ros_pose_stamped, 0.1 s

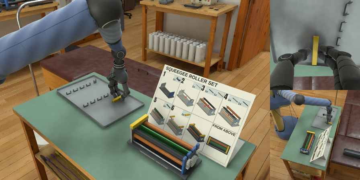R 619 -656 829, 2 3 -100, 55 84 4, 23, tips 0 -23 177, 15 23 178, -15 22 178. Base. Camera -484 -975 1548, 84 18 -51, 20 -98 -1
pose: {position: {x: 0.6188, y: -0.6560, z: 0.8293}, orientation: {x: 0.285, y: 0.958, z: 0.018, w: 0.006}}
gripper: {position: 0.0233}
thumb: {thumb_x: 0.0000, thumb_y: -0.0234, thumb_z: 0.1767}
index: {index_x: 0.0152, index_y: 0.0226, index_z: 0.1777}
middle: {middle_x: -0.0152, middle_y: 0.0222, middle_z: 0.1782}
base: {forward: 0.0000, left: 0.0000, turn_left: 0.000}

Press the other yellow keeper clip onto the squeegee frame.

pose: {position: {x: 0.6188, y: -0.6561, z: 0.8293}, orientation: {x: 0.285, y: 0.958, z: 0.018, w: 0.006}}
gripper: {position: 0.0151}
thumb: {thumb_x: 0.0000, thumb_y: -0.0184, thumb_z: 0.1767}
index: {index_x: 0.0152, index_y: 0.0188, index_z: 0.1777}
middle: {middle_x: -0.0152, middle_y: 0.0172, middle_z: 0.1782}
